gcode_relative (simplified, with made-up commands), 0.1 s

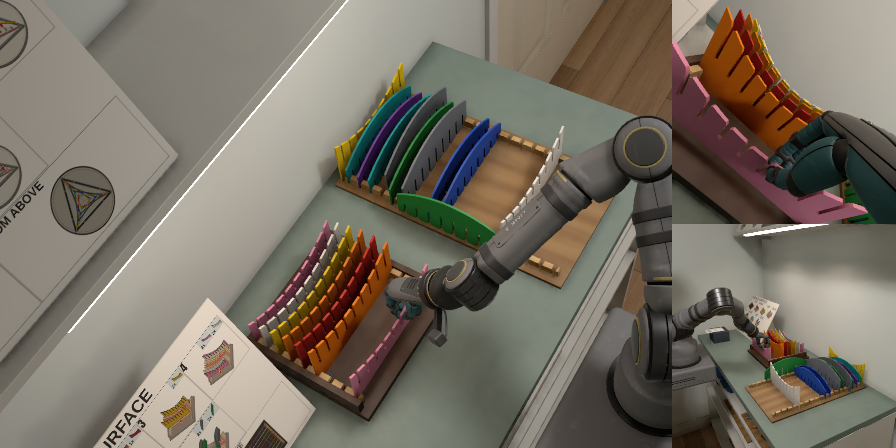R 474 62 79, 10 5 -99, 99 -2 10, 0, tips 12 32 104, 17 44 105, 4 45 105. Base. Camera 10 623 1453, 40 -40 -83, -83 -55 -14

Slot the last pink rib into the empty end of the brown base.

G91 G1 X0.0 Y-0.1 Z-2.5
